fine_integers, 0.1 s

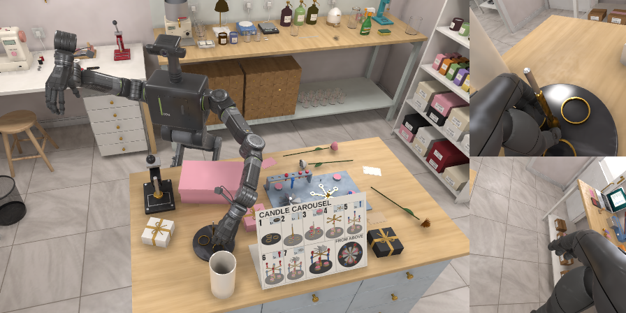R 481 -248 454, 0 0 -100, 100 0 0, 96, tips 15 -12 123, 21 106 124, 4 106 125, -13 107 122, -28 104 102. L 672 360 38, -5 -38 -93, -99 13 0, 4, tips 15 -32 124, 16 -58 125, 7 -44 65, -10 -42 58, -22 -41 53. Base. Camera 1431 575 1186, -73 -14 -67, -21 98 2
48147,-24777,45379,22212,22202,11,9600,1494,-1203,12307,2112,10563,12425,395,10632,12533,-1255,10667,12163,-2815,10435,10223,67209,35960,3770,18675,-21254,3705,389,1541,-3231,12405,1586,-5809,12485,691,-4431,6510,-1003,-4192,5825,-2157,-4116,5274,0,0,0

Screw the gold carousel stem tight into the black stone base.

48115,-24814,45388,22219,22210,22,9600,1492,-1200,12307,2112,10562,12425,393,10631,12533,-1256,10666,12164,-2816,10434,10224,67116,35972,3747,18536,-21368,3577,0,1622,-4076,12207,1684,-5022,12284,688,-4475,6388,-1002,-4312,5593,-2161,-4217,5157,-3,-2,-1
